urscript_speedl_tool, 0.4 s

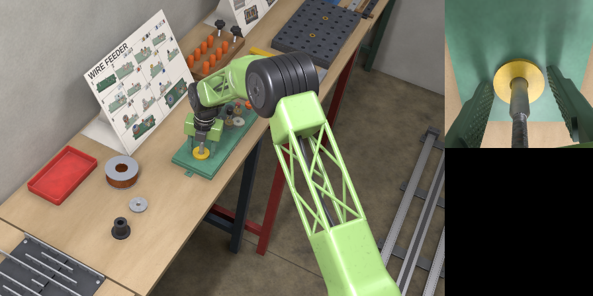R 56 1321 1233, 0 100 0, 98 0 -22, 61. Base. Camera 1352, 7 72 69, 100 -9 0

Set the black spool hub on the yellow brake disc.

speedl(in_tool([-0.111, -0.052, -0.061, 0.00, 0.00, 0.00]), a=5)
rq_move(136)
set_base([0.000, 0.000, 0.000])
